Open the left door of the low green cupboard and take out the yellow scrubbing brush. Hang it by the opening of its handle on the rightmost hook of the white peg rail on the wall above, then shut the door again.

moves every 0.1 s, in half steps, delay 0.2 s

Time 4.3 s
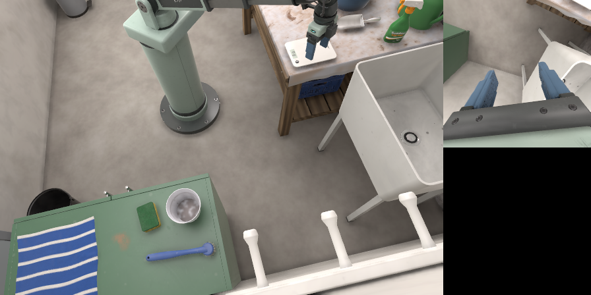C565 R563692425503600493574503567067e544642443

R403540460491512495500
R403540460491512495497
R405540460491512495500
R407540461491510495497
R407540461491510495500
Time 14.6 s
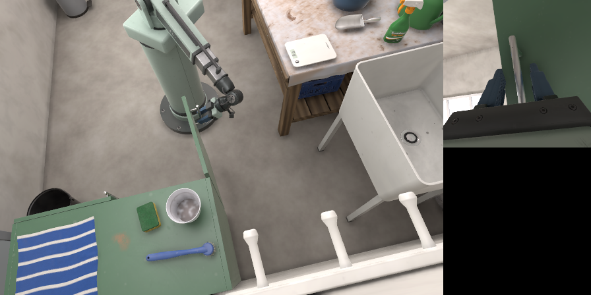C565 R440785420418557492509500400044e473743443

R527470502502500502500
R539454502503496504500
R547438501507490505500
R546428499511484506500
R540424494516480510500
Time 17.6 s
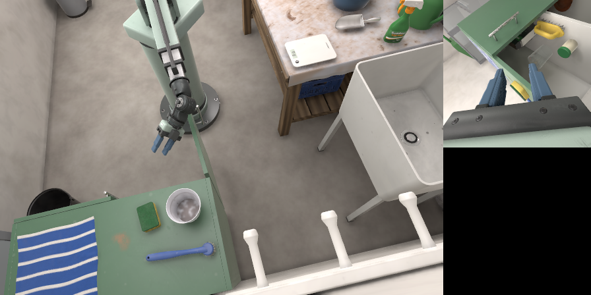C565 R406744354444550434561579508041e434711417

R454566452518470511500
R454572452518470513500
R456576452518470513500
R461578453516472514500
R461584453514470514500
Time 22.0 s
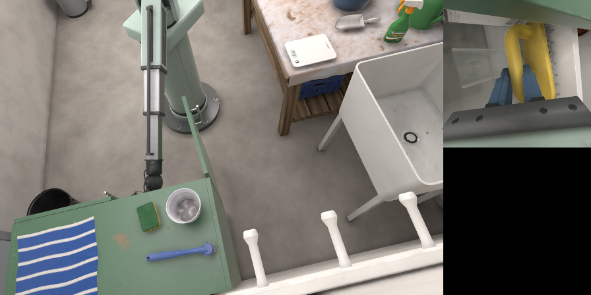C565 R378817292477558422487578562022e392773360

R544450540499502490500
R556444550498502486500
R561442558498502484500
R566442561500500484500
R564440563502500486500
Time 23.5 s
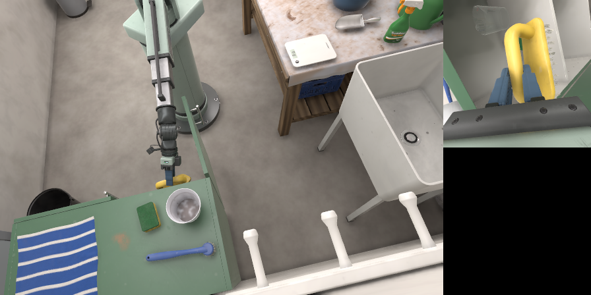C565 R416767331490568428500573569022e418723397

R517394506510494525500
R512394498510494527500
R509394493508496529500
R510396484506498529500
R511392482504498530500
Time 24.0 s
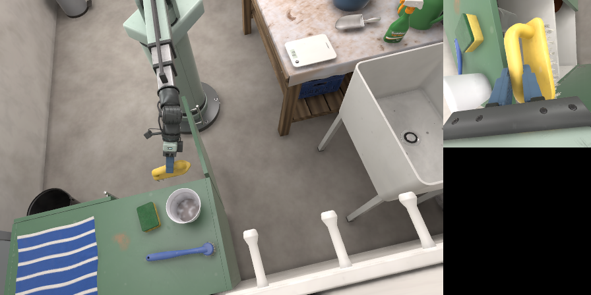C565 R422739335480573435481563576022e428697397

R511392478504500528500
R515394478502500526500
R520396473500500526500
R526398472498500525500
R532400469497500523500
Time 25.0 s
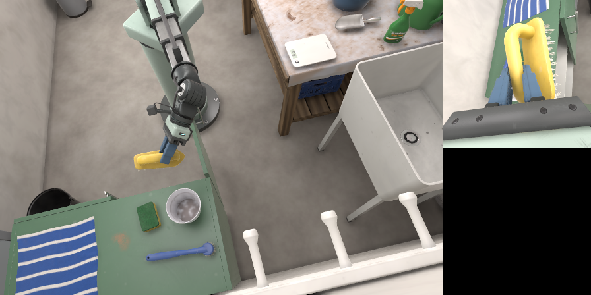C565 R434684322449557435454546576022e455657382

R565418458490494518500
R570420457490492518500
R572428455489492518500
R576428452487492518500
R574432455486492516500
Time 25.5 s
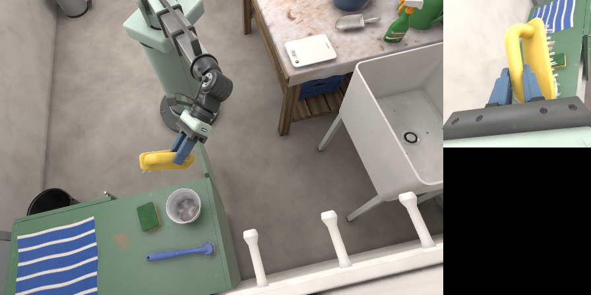C565 R451661312444543429444543570022e473643375

R578434454486492516500
R578436452486492516500
R578436450486490516500
R575436448485492518500
R573434447483494521500
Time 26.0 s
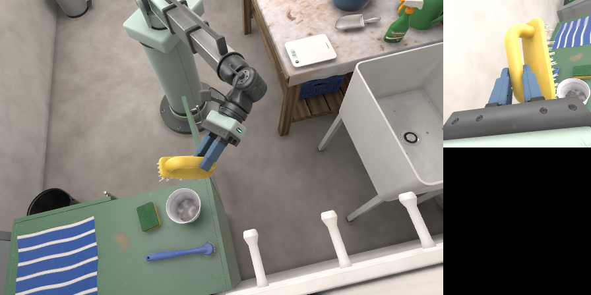C565 R472642299444524421432542560022e492636366

R571430445483494521500
R564426444483496521500
R553432450485498520500
R544440457487498518500
R530454471488500514500
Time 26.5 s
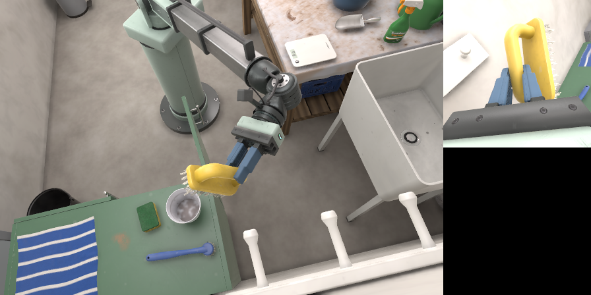C565 R491624285446502416422537550022e510630354

R517472481491500509500
R507486491
hold
hold
hold
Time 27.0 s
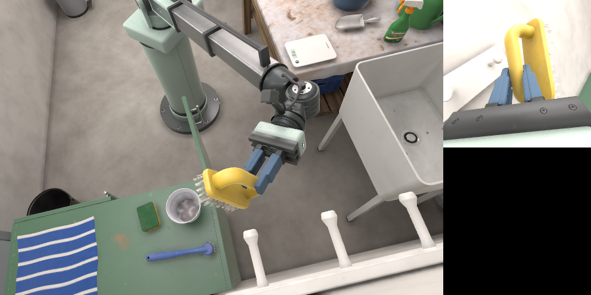C565 R499614278447489416418533547022e516627347

R504500489
R509498476
R514496456
R518496443
R517498439
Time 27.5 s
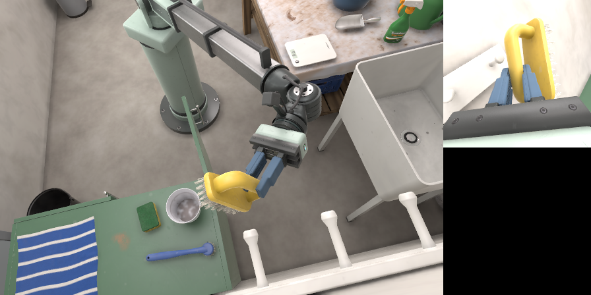C565 R500613276447489416418533547022e517627345

R514496445
R511498452
R510500456
R506500459
R506500461
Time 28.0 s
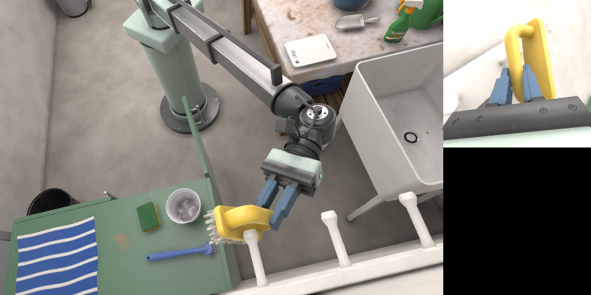C565 R504613261447489416418533547022e522626331

R507500463
R507502465
R508506471
R509514476
R508522483
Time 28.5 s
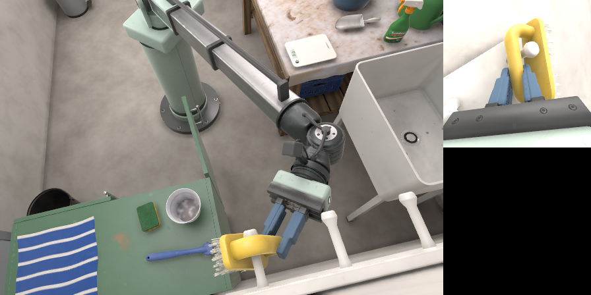C565 R506613251447489416418533547022e524626320

R510522486
R509518493
R504510497
hold
R498500502500500500500
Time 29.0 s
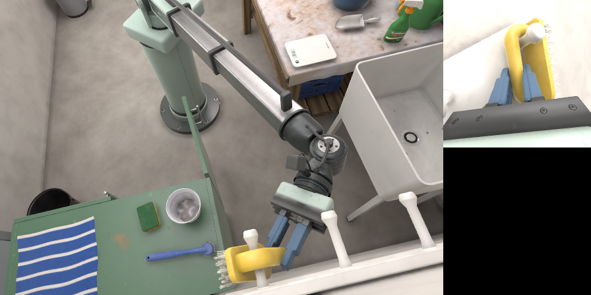C565 R507617247447489416418533547022e526630317

R498500500
hold
R500502500500500500518
hold
hold
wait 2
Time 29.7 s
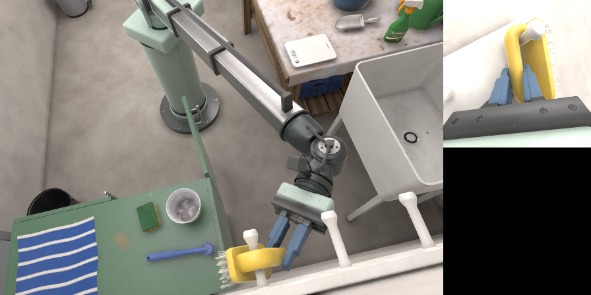C565 R508618247447489416418533547025e526631317

hold
hold
R505500507
R511502517
R521504533
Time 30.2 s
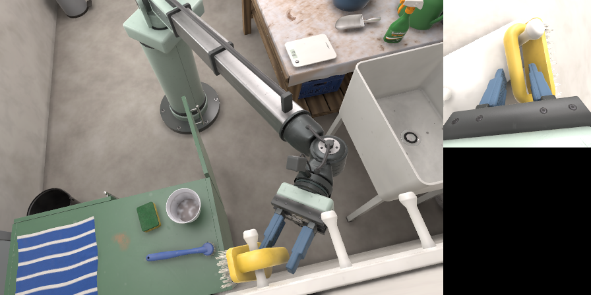C565 R507618247447489416418533547040e526631317

R527508547500502498500
R528514565495504493500
R526520577490504487500
R517528586485506482500
R505534586480508477500
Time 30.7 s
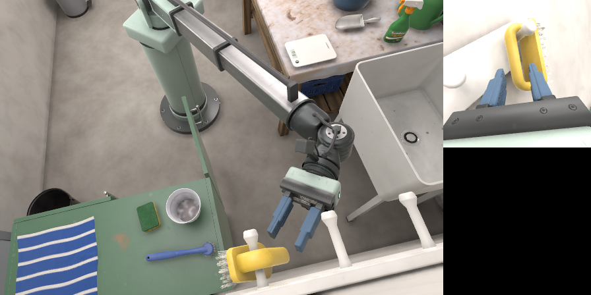C565 R513620258446489417420535548040e531632326

R497540587476510473500
R488542583476512473500
R484548581476512473500
R483550577476512475500
R479556574474512476500
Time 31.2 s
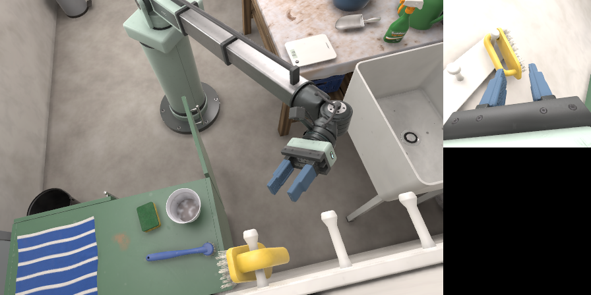C565 R513630281437487423434560544040e535642345

R476558572474512474503
R474562573474512474500
R476564570474512474500
R475566566474510476500
R476566568474510476500
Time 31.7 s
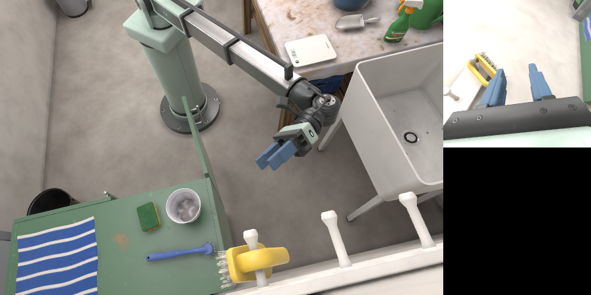C565 R507645301427487433455583533042e534656359

R475570566474510476500
R475570566474510474500
R475572566474510474500
R478576568474510474500
R480576568474508474500
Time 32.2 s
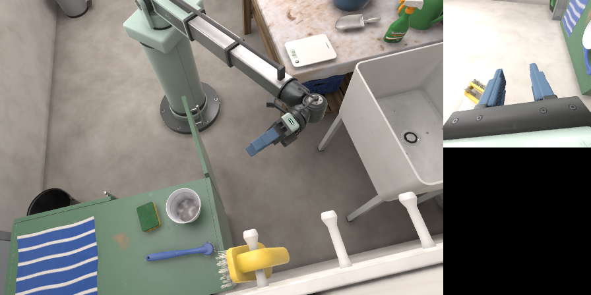C565 R500663319418491443479597514043e531671371

R482576567474508476500
R482576567474508474500
R482576569474508474500
R482578571474508474500
R484576571474508474500
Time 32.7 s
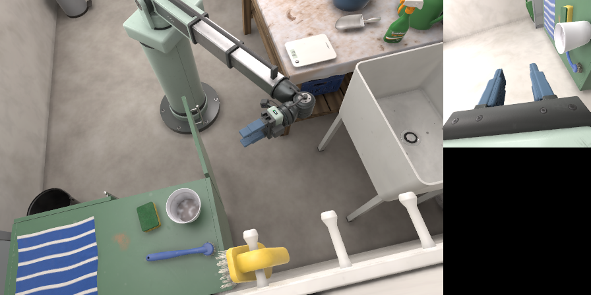C565 R494683337413498451504599490043e528686385

R484576571476508473500
R484576571476508471500
R486576571476510471500
R487576573476510473500
R485574575476510473500
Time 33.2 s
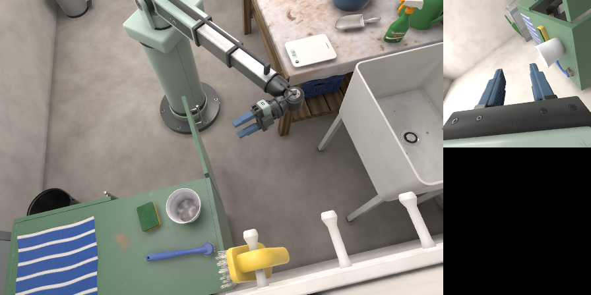C565 R489704357411510456527590466043e524698401

R485574575476510471500
R487572575476512471500
R487572575478514473500
R485570573478514473500
R483568573477516471500
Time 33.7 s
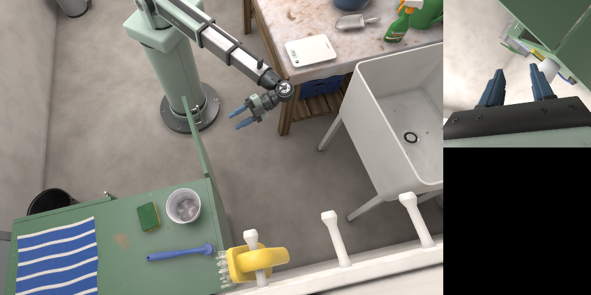C565 R485724377411523461543571444043e519709417

R483568573478516473500
R482564571478518475500
R480564570480520475500
R479560566480522475500
R477558564480522477500
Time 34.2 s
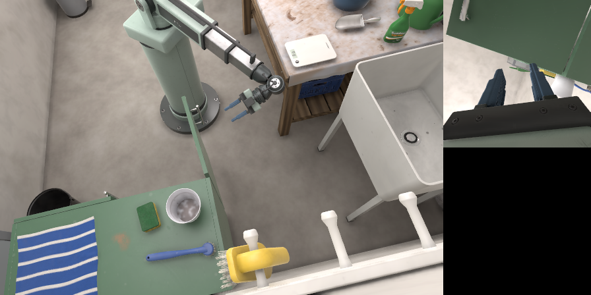C565 R480743396413537467548546425043e512718432

R477556560481524479500
R474554556481526481500
R471552551481528483500
R466550545482530485500
R465546536482530487500
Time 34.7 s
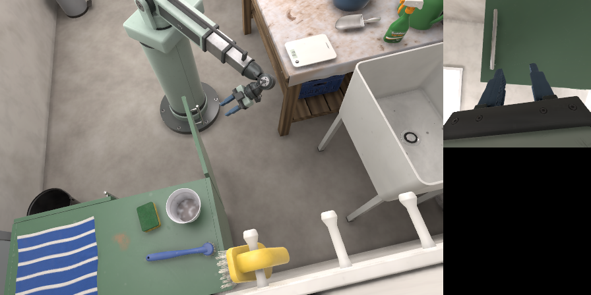C565 R474758413417550477538521410043e503724443

R464542530484528490500
R469534521487524492500
R477524511491518495500
R485514506493512497500
R492506501498506498500
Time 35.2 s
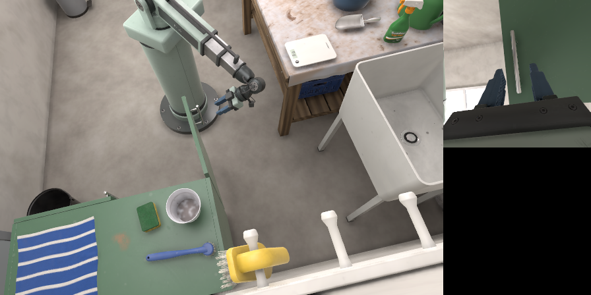C565 R464770422418557490514503401043e494731445

hold
R500500500
hold
R498500500
R492504499
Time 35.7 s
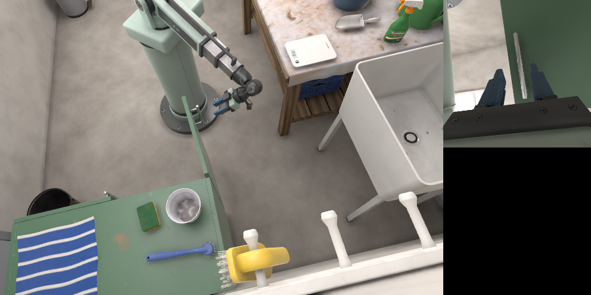C565 R462772423419558493509500400043e492732444

R484508498
R469516496
R455524495498498500495
R445530494
R440532493500498500487
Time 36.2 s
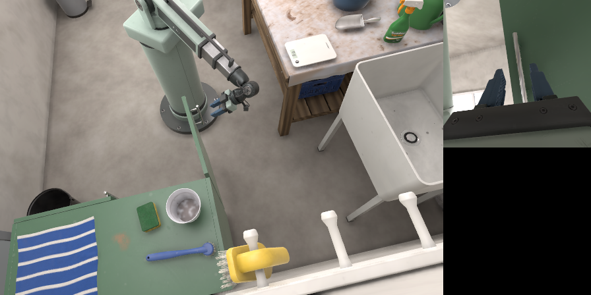C565 R457775422419558493509500400043e489734444

R447530494
R453526497
R465522497
R473518498
R484512498
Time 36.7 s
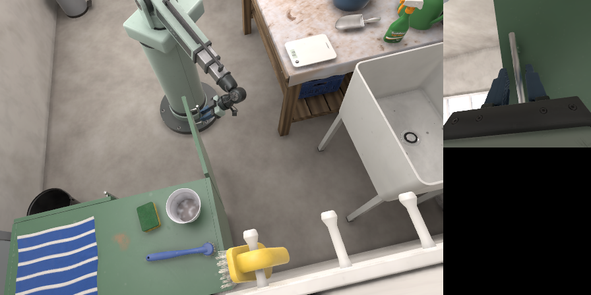C565 R443782420418557492510500400030e476740443

R490506499500500500470
R494504501
R498502500
hold
R498502502
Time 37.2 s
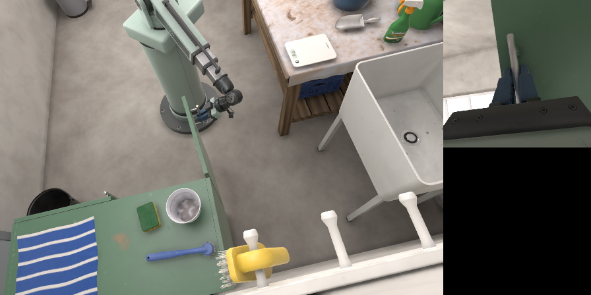C565 R440785420418557492510500401015e472743443

R488502500500496500500
R473502494500492500500
R449502485500486500500
R430502478500480500500
R412502467500472500500
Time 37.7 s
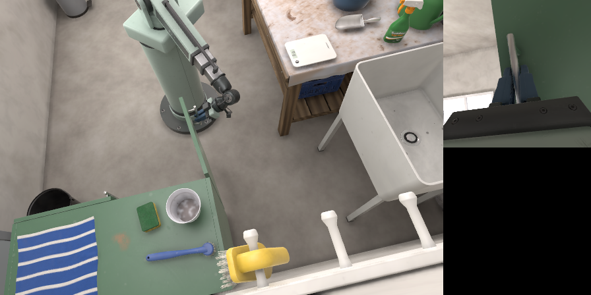C565 R436785419419557489514500401015e470742444

R407502457500468500500
R406502449500466500500
R409502443500466500500
R410502437500466500500
R417502431500466500500
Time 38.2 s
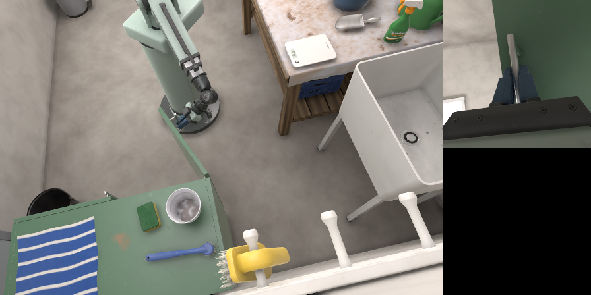C565 R411785408425557467540500408015e447741447

R420502425500464500500
R425502420500464500500
R431502415500464500500
R439502414500464500500
R446504411500464500500
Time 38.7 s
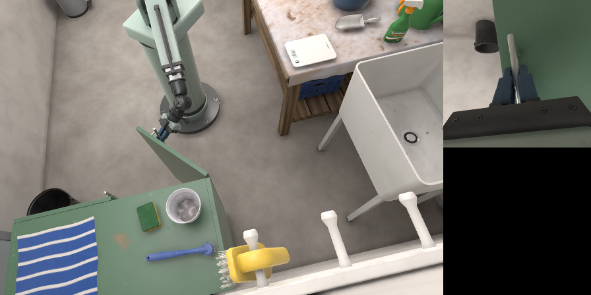C565 R390785389440558445567500426014e422741443

R452504410500464500500
R458504409500466500500
R465504412500468500500
R472504417500470502500
R476504423498474502500
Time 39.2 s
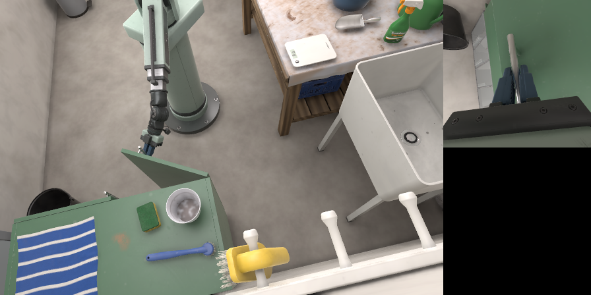C565 R377785365461558429587500451014e401741431

R481502428498478500500
R486502435500480500500
R489502441500482500500
R492502445500484500500
R494502444500484500500
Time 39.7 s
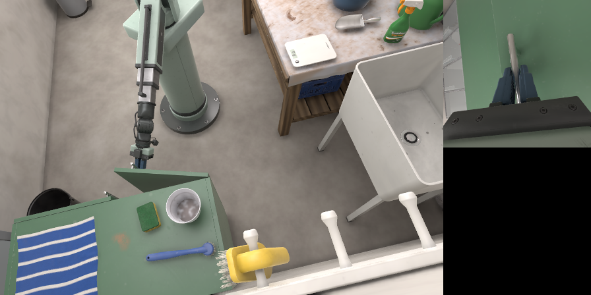C565 R372785347477558422596500472014e388742416

R495502442500484500500
R498502444500486502500
R498502446500486502500
R501502451500488500500
R502502461500490500500
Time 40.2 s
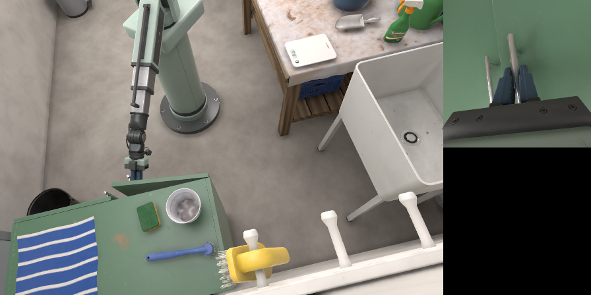C565 R370785332488558419599500486014e381743403

R502500469500490500500
R501500478500492500500
R500500486500496500500
R501500490500498500500
R501500492500498500500
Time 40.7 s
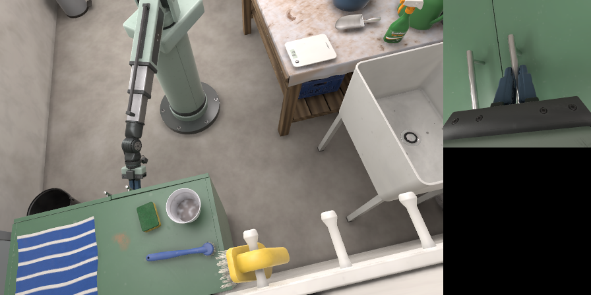C565 R371785322496557418600500495012e377744393

R501500490500498500532
hold
hold
hold
hold
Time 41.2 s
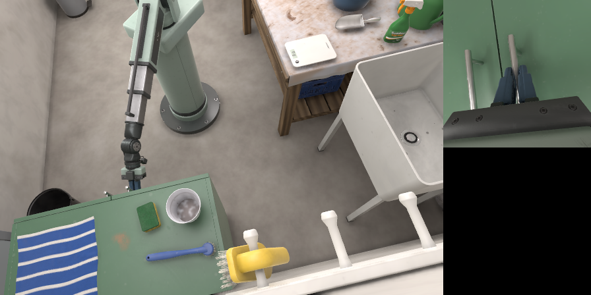C565 R371784321497557418600500497016e377744392

hold
hold
hold
R500498502
R499494508
R501488518500500500523
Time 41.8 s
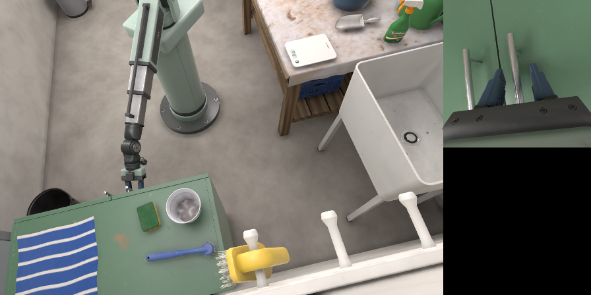C565 R371785321497557418600500497044e377744391

R503476536
R504464552500500500540
R504452566500500500540
R503446576500500500540
R503448574500500500540
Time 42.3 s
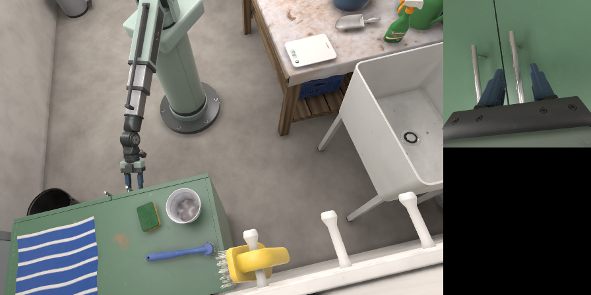C565 R371778330497558418600500497047e377739398

R503456564500500500533
R503466548
R502478530
R500492512
hold
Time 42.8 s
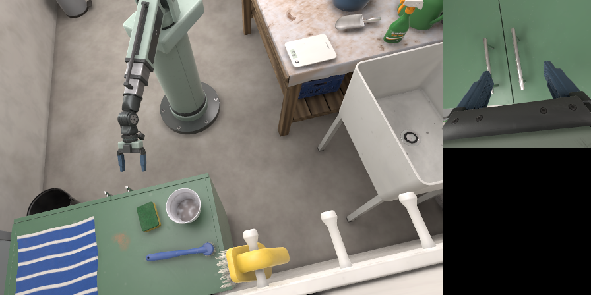C565 R372767346497558418600500497092e378728416

hold
hold
hold
hold
hold
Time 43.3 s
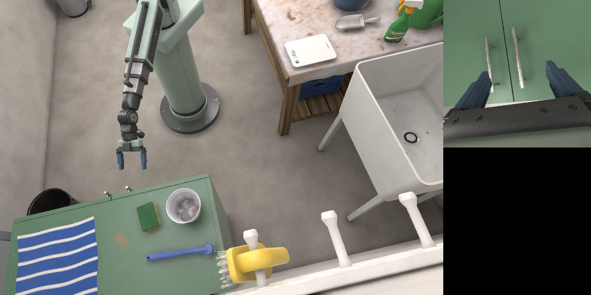C565 R372766347497558418600500497094e378727418

hold
hold
hold
hold
hold
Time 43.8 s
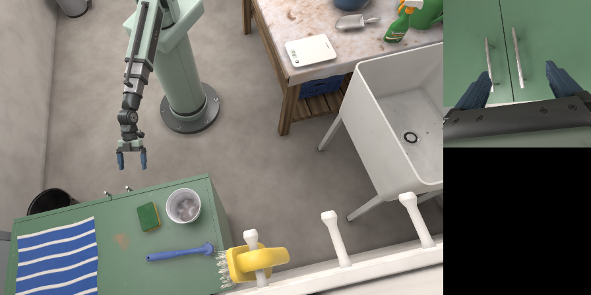C565 R372766347497558418600500497094e378727418

done
